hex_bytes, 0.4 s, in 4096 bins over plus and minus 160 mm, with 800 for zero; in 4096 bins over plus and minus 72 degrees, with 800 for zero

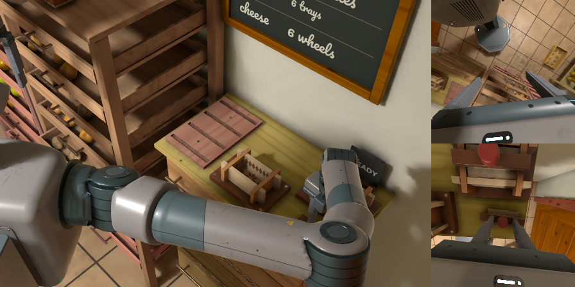R 274 1081 692, 0 100 0, 65 0 -76, 54. L -521 720 871, 0 100 0, -99 0 13, 128. Base. Camera 1128, 0 74 68, 100 0 0

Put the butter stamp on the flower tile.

8017FB8038017FC800FFF800800800800800800000800800800
